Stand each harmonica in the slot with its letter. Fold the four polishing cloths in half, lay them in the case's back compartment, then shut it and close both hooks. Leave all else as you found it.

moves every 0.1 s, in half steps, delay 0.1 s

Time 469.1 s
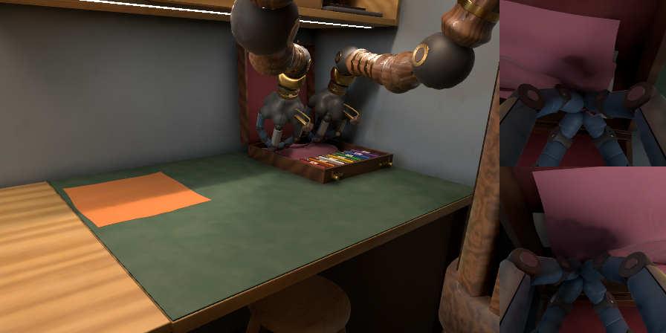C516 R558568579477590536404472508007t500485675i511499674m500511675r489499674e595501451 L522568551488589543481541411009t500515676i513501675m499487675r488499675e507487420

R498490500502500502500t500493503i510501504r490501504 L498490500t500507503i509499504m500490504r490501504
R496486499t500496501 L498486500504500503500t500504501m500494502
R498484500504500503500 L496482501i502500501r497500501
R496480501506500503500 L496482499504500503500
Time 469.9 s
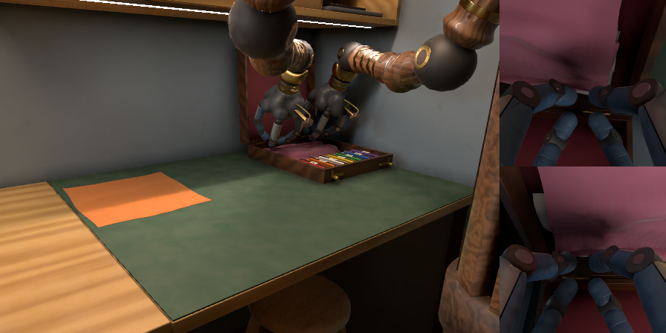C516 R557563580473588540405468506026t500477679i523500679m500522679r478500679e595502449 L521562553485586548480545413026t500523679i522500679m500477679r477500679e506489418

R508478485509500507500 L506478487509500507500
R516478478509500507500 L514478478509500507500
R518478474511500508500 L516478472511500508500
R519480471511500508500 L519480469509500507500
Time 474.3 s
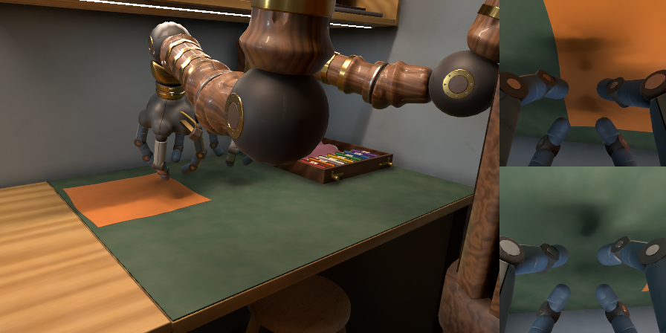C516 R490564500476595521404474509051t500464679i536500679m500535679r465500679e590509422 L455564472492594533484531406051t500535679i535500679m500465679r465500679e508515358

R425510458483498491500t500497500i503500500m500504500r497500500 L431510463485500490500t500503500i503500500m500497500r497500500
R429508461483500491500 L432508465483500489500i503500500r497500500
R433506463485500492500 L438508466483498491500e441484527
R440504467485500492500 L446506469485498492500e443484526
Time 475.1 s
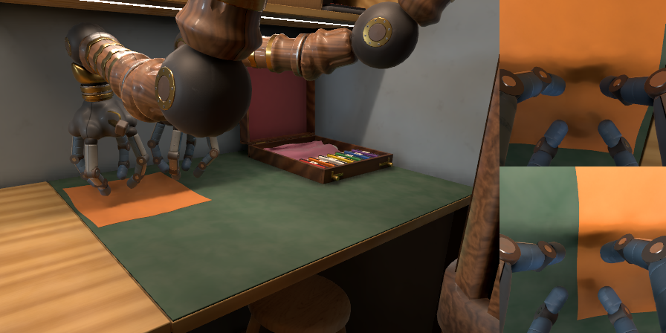C516 R461569483491600498401491512060t500461679i539500679m500540679r461500679e558490432 L428569458507599510488511401059t500539679i540500679m500461679r460500679e488510369

R472500484489500494500 L476500486491500495500
R482498487492500497500 L483498489492500497500
R491498493496500499500 L491498493
R497498495498500500500 L497498495498500500500
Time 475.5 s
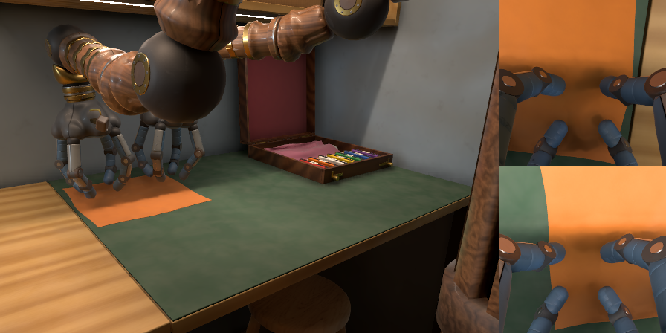C516 R454570479496599490401497512060t500461679i539500679m500540679r461500679e547479437 L422570455512599502488504401059t500539679i540500679m500460679r460500679e481507373

R501496496498500500500 L498498498498500500500
hold
hold
R502498498
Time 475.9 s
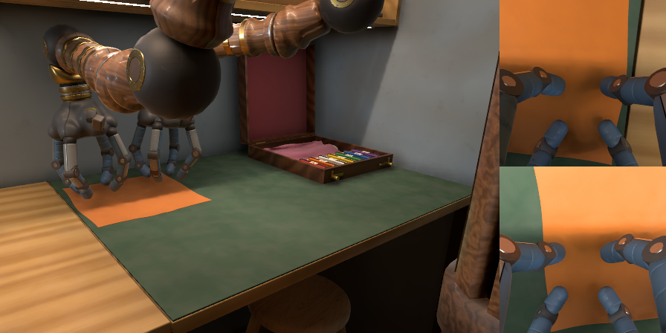C516 R453570478496599488401498512060t500461679i539500679m500540679r461500679e545477438 L421570454513599501488503401059t500539679i540500679m500460679r460500679e480506373

hold
hold
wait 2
R506496501 L504498501
R508496501 L506498501
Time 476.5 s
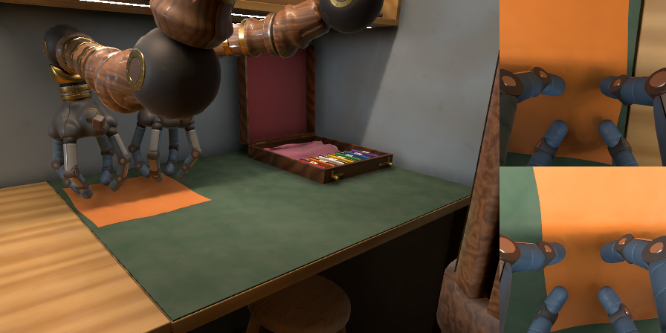C516 R452570478496599488401498512060t500461679i539500679m500540679r461500679e545476438 L421570454513599501488503401059t500539679i540500679m500460679r460500679e480506373

hold
R504498499
hold
hold
hold
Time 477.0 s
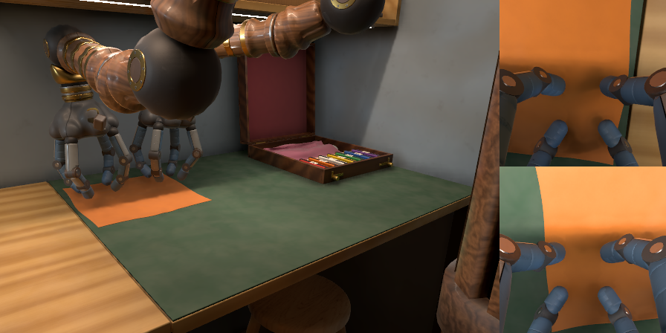C516 R453570478496599488401498512060t500461679i539500679m500540679r461500679e546477438 L422570454513599501488503401059t500539679i540500679m500460679r460500679e480506373

R504498499
R502502498 L504502499
R502506500 L504506499
R502508500 L502508500
R502508500 L502510500
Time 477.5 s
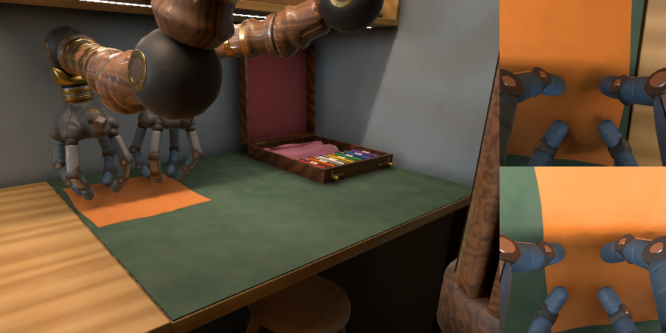C516 R453571479496599488401498512060t500461679i539500679m500540679r461500679e545476438 L422571454513599501488503401059t500539679i540500679m500460679r460500679e480506373

R502508498 L502508498
R502506498 L504506499
R502502498
L502500498
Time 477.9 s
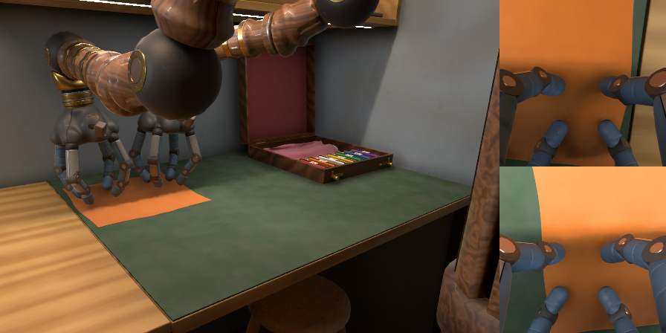C516 R452574479496599488401498512060t500461679i539500679m500540679r461500679e544474439 L422574454513599501488503401059t500539679i540500679m500460679r460500679e480506373

R504498499
hold
L502498500
hold
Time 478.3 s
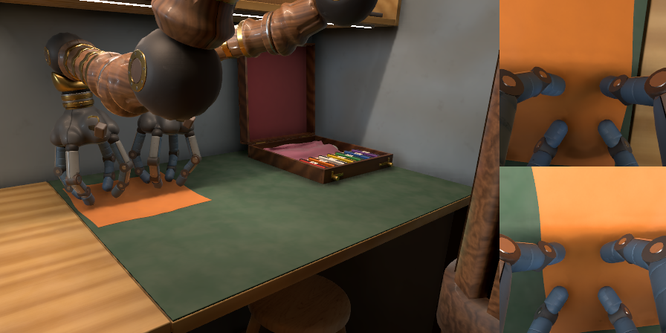C516 R452574479496599488401498512060t500461679i539500679m500540679r461500679e544474439 L422574454513599501488503401059t500539679i540500679m500460679r460500679e480506373

hold
R505500497 L504500499
L504502499
R504500499 L502504498
R504500499 L504504499
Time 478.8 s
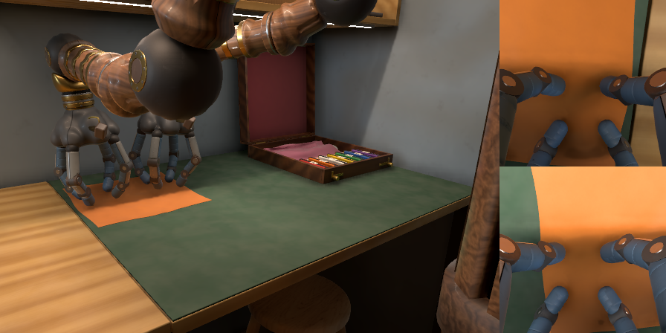C516 R452574479496599488401498512060t500461679i539500679m500540679r461500679e543474439 L422574454512599501488503401059t500539679i540500679m500460679r460500679e481506373

R505502497
R505502495 L507502497
R507502493 L507502495
R509502491r499500501 L509502493
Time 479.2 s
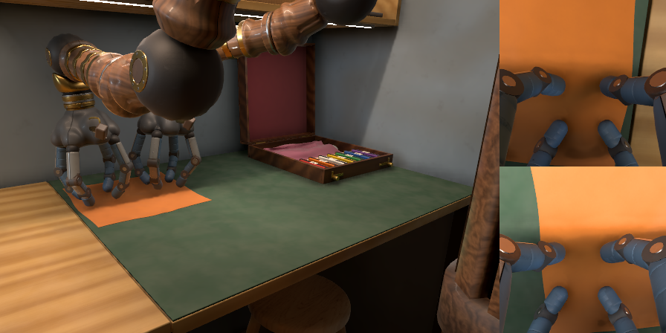C516 R452574479496599489401497512060t500461679i539500679m500540679r461500678e543473439 L422574454512599501488503401059t500539679i540500679m500460679r460500678e481506373

R512502488 L511502492
R514500486 L512502488
R514502486 L512504486r501502501
R514502488500502500500r501497500 L512502486
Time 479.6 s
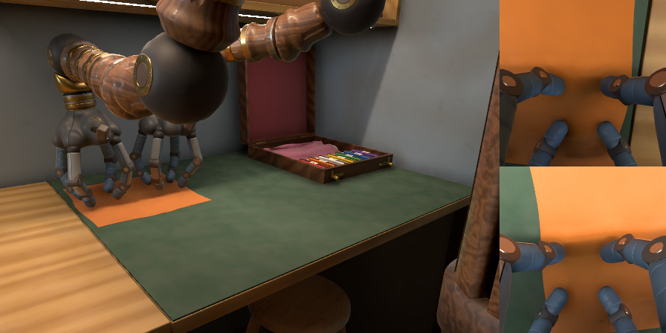C516 R453574477496599489401497512060t500461679i539500679m500540679r459502679e546477437 L423574453512599502488503401059t500539679i540500679m500460679r459498679e482507372

R514502486 L514502488500500500500r502503501
R514500486500500502500r501496500 L514504488r502504500
R514500488 L514502486502500498500
R512502488500500500500r501497500 L512502486
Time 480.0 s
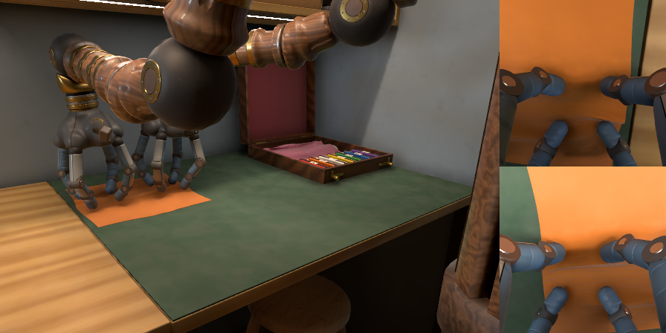C516 R455574475495599490401496512060t500461679i539500679m500540679r460500679e549482434 L425574451511599502488504401059t500539679i540500679m500460679r460499679e485509370

R510502489500500500500 L510502489500500500500r501503500
R509502491500500502500 L509502491r500503500
R507502493
R507502495500500500500 L507504495
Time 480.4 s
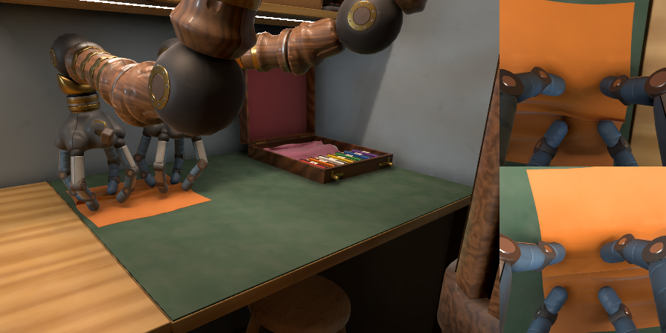C516 R456575473494599491401495512060t500461679i539500679m500540679r460500679e552485432 L426575449511599503488505401059t500539679i540500679m500460679r461500679e487510368

Rr501498500
hold
Lr500502500
hold
L505502497500498498500
R504504499 L505504497502498498500r499502501
R502504498500502500500 L504504499
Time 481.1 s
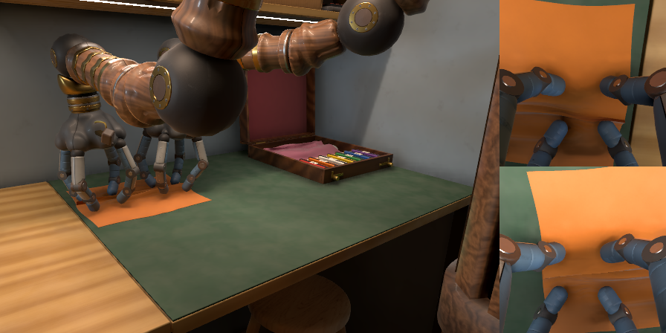C516 R457575473494599491401495512060t500461679i539500679m500540679r460500679e553486432 L426575449510599503488505401059t500539679i540500679m500460679r461500678e488510367

R503506496 L506506499500500500500
R503510496t500502500i498500500m500498500r502500500 L506510499500500500500t500499500i498500500m500502500r501501501
R504510501t500503499i496500499m500496499r504501499 L504512499t500498499i495500498m500504499r503500499
R506510503496500499500t500506498i491500497m500491497r509502497 L500512498499500496500t500494498i491500497m500508497r508499498
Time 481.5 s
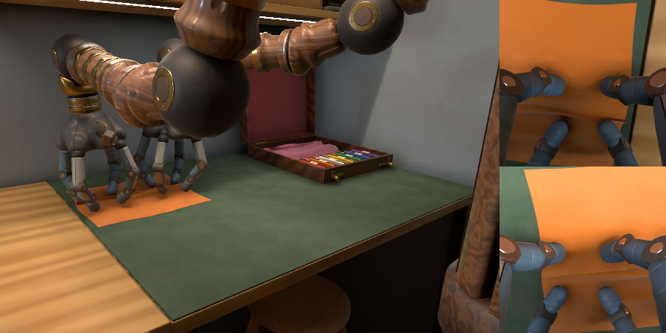C516 R456575473494600492401495513059t500461679i539500679m500539679r461498678e552486432 L426575449509599505488506401059t500539679i539500679m500461679r461501678e489510367

R506512503494500497500t500508497i487500495m500487495r513501496 L498512500497500495500t500491497i487500495m500512495r512499496
R503510505 L498512502497500495500
R504508503496500497500t500505499r509500498 L500510500497500495500t500495499i493500498m500507498r509500498
R503506505i497500499m500497499r505500499 L498508502
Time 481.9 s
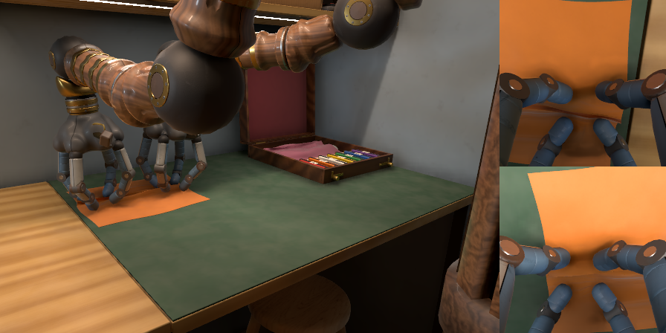C516 R457576474496599491401497513040t500468676i527500675m500527674r471500675e550483434 L425576449510599503489504401041t500532676i527500675m500472674r471500675e486509368

R503506509498500500500t500503500i497500500m500498500 L495508503500502500500t500497500i498500500m500503500r503500499
R502506510t500503500m500498500r502500500 L493508505500502500500t500497500i498500500r503500500
R500506510t500503500i498500500m500498500r502500500 L493506505t500497500i497500500m500502500r503500500
R501504508500500500500i498500500m500497500r502500500 L495506503500500500500m500502500r502500500
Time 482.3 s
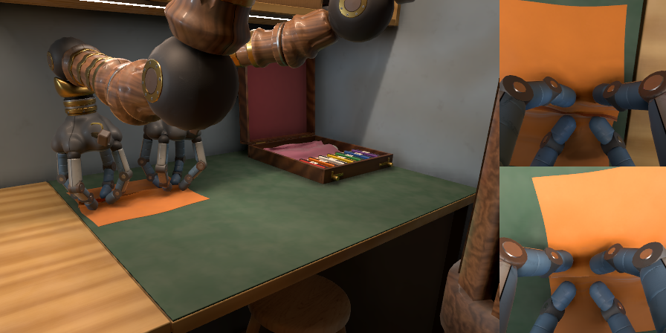C516 R457576475497599489401499513033t500472675i523500674m500524674r476500674e548480436 L424576448511599500489501401033t500528675i524500674m500476674r476500674e484509370

R503504509t500502500i498500500r502500500 L495506503t500497500i497500499m500503499r502500499
R503504509500498500500t500502500i497500500m500497500r502500500 L495506503500502500500
R503504509t500502500i497500499r502500500 L498506502i498500499m500502500r501500500
R503504509500500500500 L498504502t500499501r501500500
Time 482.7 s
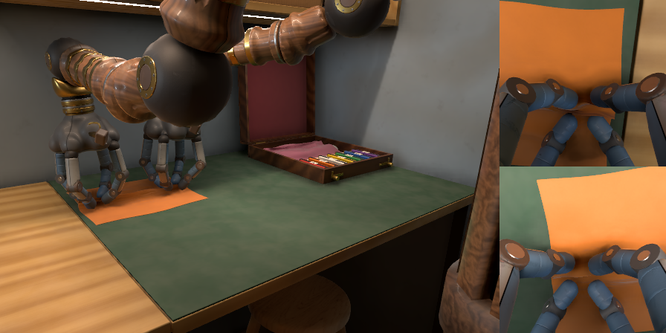C516 R457576476499599489401500513027t500475675i521500674m500522674r479500673e547478437 L423576449511599499489500401027t500525674i521500674m500478673r479500673e483508371

R505504507t500502500i498500499m500498499r501500500 L495504503500502500500m500501500
R503504507500500500500t500501501 L495506503t500499501i498500500m500502500r501500500
R503504507t500501501r501500501 L496506501500500500500t500499501r502500500
R505504509500500500500i498499500m500499500 L496506501i498500500m500502500
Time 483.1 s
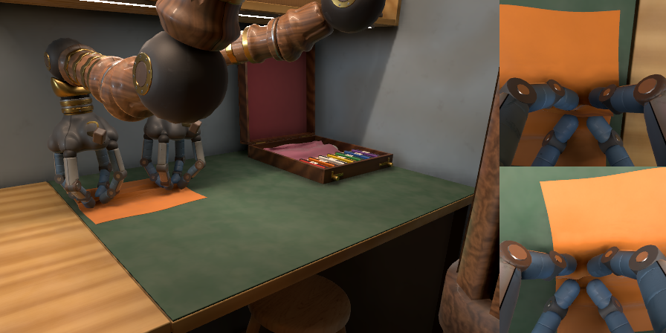C516 R457577478500599488401501513023t500477674i520501673m500519673r481500673e545476439 L422577449512599497488499401024t500523674i520500673m500480674r480500673e482507372

R505504507i497499500m500498500r501500500 L494506501t500499501i498500500m500502500
R505504507t500501501r501500500 L496506501i498500500r502500501
Ri497500499m500498500 Lt500500501i498500500m500502500
R503504505m500498500 Lt500500501i498500500m500502499r502500500
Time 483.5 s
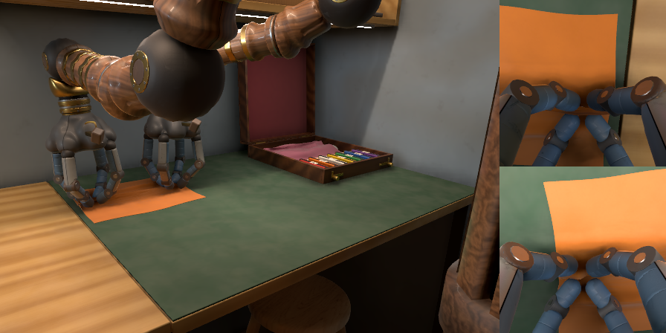C516 R457577478500599488401502514019t500479674i518500674m500518673r483500673e545475440 L421577449512599497489498401018t500520674i517500673m500482674r483500673e481507372

Rt500501500i497500499m500498500r501500500 Lt500499501i498500500m500503500
Rr502500500 Lr501500500
Li498500500m500502500r502500500
Rm500499500 Lt500499500i498500499m500502499
Rt500501501i498500500 Li498500499m500502499r502500499
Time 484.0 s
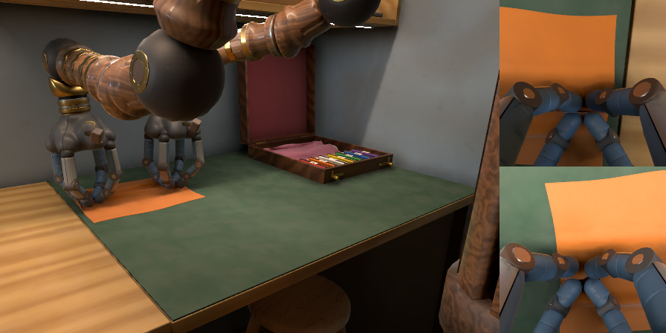C516 R457577479500599488401502514016t500481674i516500673m500516673r485500673e544474440 L421577449512599497489498401014t500518674i514500673m500485674r485500673e481507372

Rm500499500
Rm500499500r501499500 Lr501500500
Rt500502500i497500499m500498500r502499500
hold
Ri497500499r502500499
Rt500502500m500498499r503500499 Lt500499501
Ri498500499
Li498500500
Rt500503499i497500499 L502506502t500498500m500502500r501500500
Rr502499499
Li498500499m500503499r502500499
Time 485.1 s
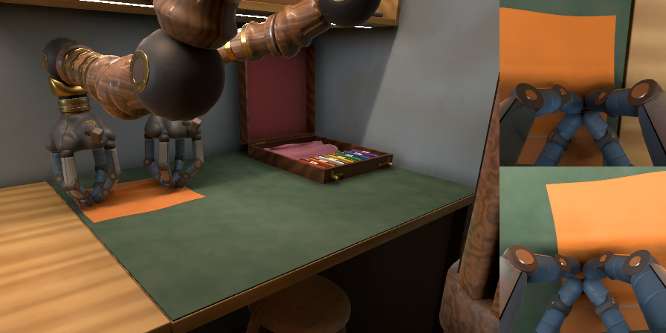C516 R457576479501599488401502514011t500482675i514500674m500513673r487501673e544474440 L421576449512599497489498401012t500517675i513500673m500486674r487500673e481507372

Lt500498500
Li497499499
R502504502
R502502502 L502504502t500498499r502500500
Lm501503499
R502500500t500502500r502499499 L502502500
R504498501 Lt500498500
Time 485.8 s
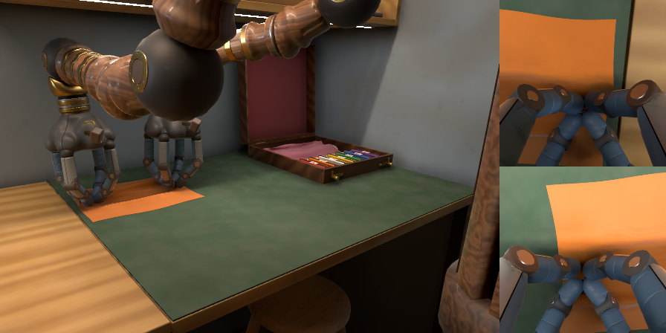C516 R457576479500599488401502514011t500483675i513500674m500513673r487501673e544474440 L420576449512599497489498401011t500516675i512500674m499486674r488500673e481507373

R504498501m500498499 L504498501
R504498501t500502499i496500498r503499499 Lm501503498
R504496499 L502498498t500497499i496500499m501504498r503500499
Ri497500499m500498500
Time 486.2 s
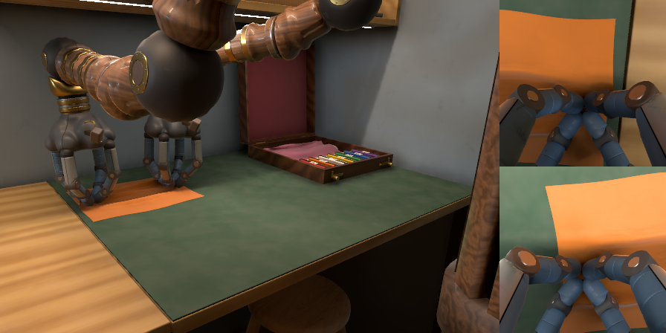C516 R457576479500599488401502514009t500484675i513500673m500513673r488500673e545475440 L420576450512599498489499401010t500516675i512500674m499486674r488500674e481507372

hold
L504498499i496499498m501505498
Rt500502500i497500499m500497499r503500499 Lt500497499
Lr503501499
hold
Rt500503499i496500498m500497498r504500498 Li495499498m501505498
Lt500497499r504501498
Rm500496498
Rm500496499 Lt500496498m501506497
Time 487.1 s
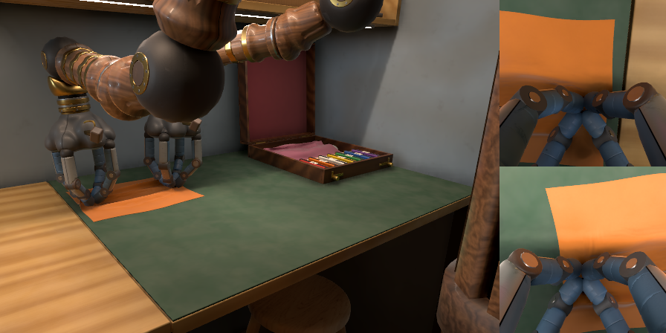C516 R457576479500599488401501513007t500485676i511499674m500512674r488501674e546476439 L420576450512599498488499401008t500514676i512501675m499487675r488499674e481507372

Li494499497r505501498
hold
R504496499t500503499i496501498m500496498r505499498 L502498498
R504494499 L502496498m501506497
R504494499 L502494498
R504490499t500503498i496501498 L502490500
R504488499m500495497r505500497 L502488500
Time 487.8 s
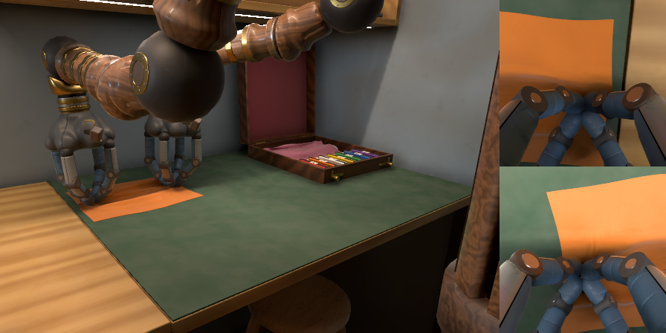C516 R457576479500599488401501513006t500486676i511499674m500512674r488500675e546476439 L420576449512599498488499401008t500514676i511501675m499487675r489499675e481507372

R502486498 L502486498t500496498
R502486498m500495498 L502486498
R504486499 L502488498
R504488499 L502488500
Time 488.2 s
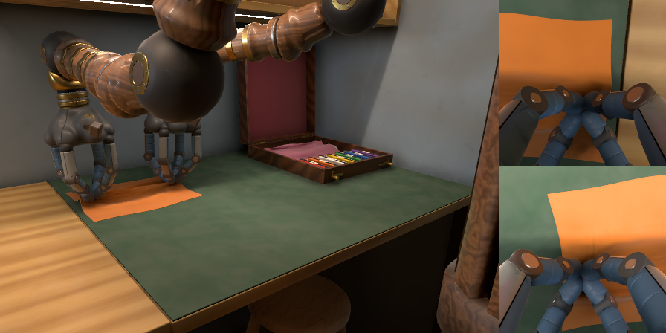C516 R457573479500599488401501513006t500486676i511499674m500511674r488500674e547477438 L420573449512599498489499401008t500514676i511501675m499487675r489499675e481507372

R504490499 L504490501
R504492499 L504492501
R504494499 L502494498
hold
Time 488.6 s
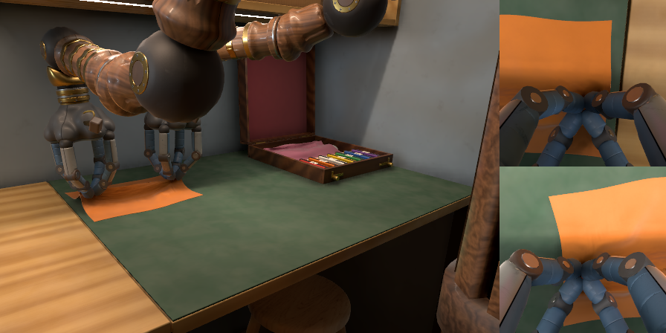C516 R457571479500599488401501513006t500486676i511499674m500511675r488500674e547478438 L421571450512599498489499401008t500514676i511501675m499487675r489499675e481507372

hold
hold
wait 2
Le504498513
hold
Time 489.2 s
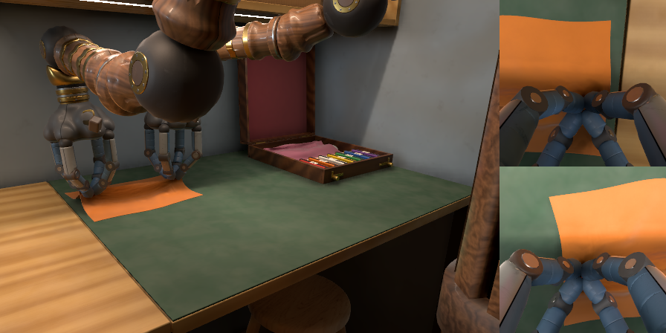C516 R457571479500599488401501513006t500486676i511499674m500511675r488500674e547478438 L420571450512599498489499401008t500514676i511501675m499487675r489499675e481507372

Le509498518
hold
Le509498518
Le511498520
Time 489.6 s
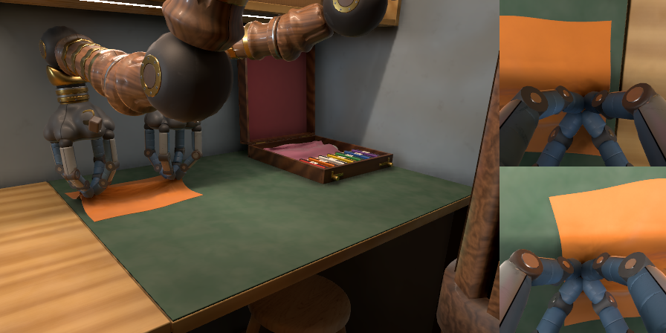C516 R457571479500599488401501513006t500486676i511499674m500511675r488500674e547478438 L421571450512599498488499401008t500514676i511501675m499487675r489499675e484507374

Le511498520
hold
Le506496515
L502496498500500502500
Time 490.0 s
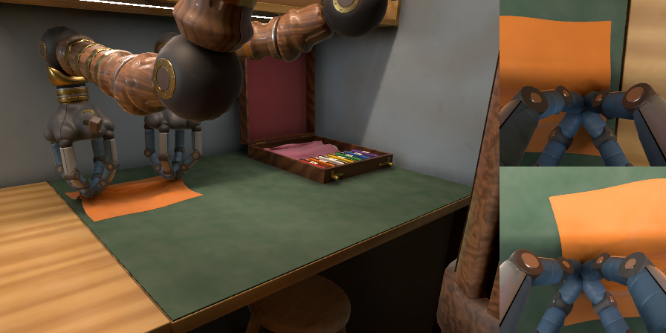C516 R457571479500599488401501513006t500486676i511499674m500511675r488500674e547478438 L421571450512599498488499401008t500514676i511501675m499487675r489499675e486507377

R502496498502500500500
R504494499504500503500 L502496498504500503500
R505492497506498503500 L502494498506500503500
R505492497507498505500 L502490498507500505500
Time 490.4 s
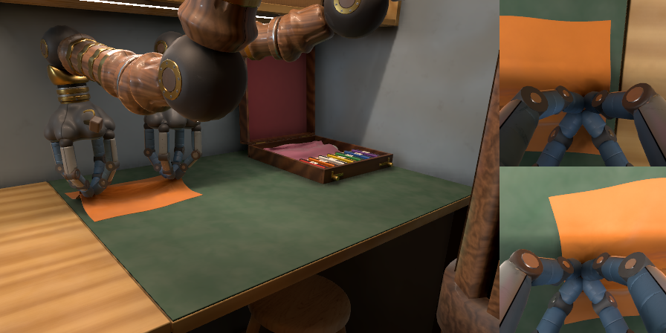C516 R457571479499599489401501513006t500486676i511499674m500511675r488500674e548479437 L420571450511599499488500401008t500514676i511501675m499487675r489499675e488508377

R503490496509500507500 L504488499509500507500
R505490497513500508500 L505490497511500508500
R505486497515500508500 L505488497513502508500
R505486497513500508500 L505488497515502508500
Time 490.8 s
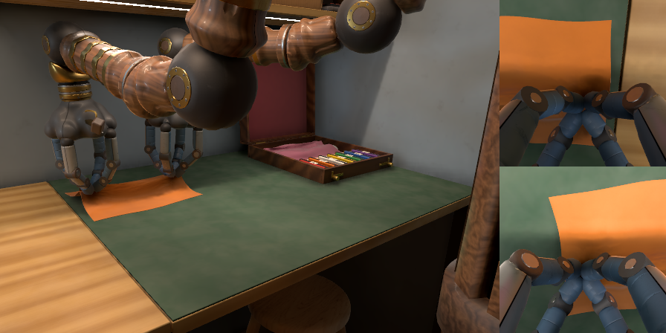C516 R457569479495600497401495513006t500486676i511499674m500511675r488500674e553486433 L420569450506600506488506401008t500514676i511501675m499487675r489499675e492510374

R505486497513500508500 L502486498515500510500
R505488497515500508500 L503488496513500510500
R505488497515500508500 L505486497515500508500
R505486497515500508500 L504486499515500508500
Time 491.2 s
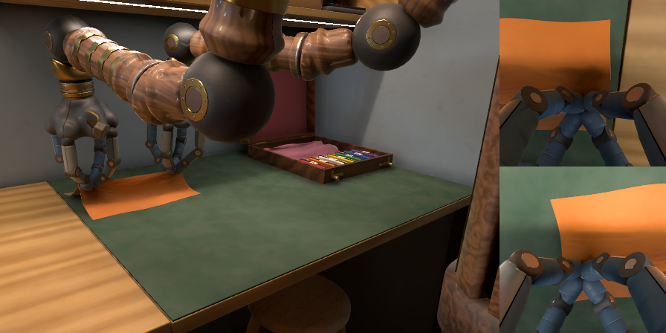C516 R457566479488599508401488512006t500486676i511499674m500511675r488500674e560493428 L421567449499599516486516402008t500514676i511501675m499487675r489499675e497512367

R505486497515500508500 L505486497515500510500
R505488495515500510500 L505484497515500510500
R505486495515500510500 L507486497515500508500
R505484495515500508500 L507486497515502508500
